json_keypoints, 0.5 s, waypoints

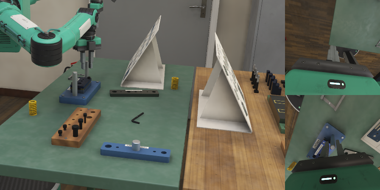R 416 -255 102, 0 0 -100, 89 46 0, 24. L 481 263 182, 0 0 -100, -29 -96 0, 0. Base. Camera 364 -1947 582, 16 93 -34, 99 -16 5
{"right": {"points": [416.0, -254.5, 221.7, 396.3, -264.7, 101.7, 435.4, -244.4, 101.6]}, "left": {"points": [480.9, 262.9, 301.8, 478.0, 253.0, 181.8, 483.9, 272.1, 181.8]}, "base": [0.0, 0.0, 0.000]}

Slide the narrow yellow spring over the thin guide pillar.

{"right": {"points": [413.3, -260.9, 269.1, 393.6, -271.3, 149.2, 432.6, -250.8, 149.1]}, "left": {"points": [480.7, 263.1, 301.8, 478.0, 253.2, 181.9, 483.9, 272.3, 181.8]}}
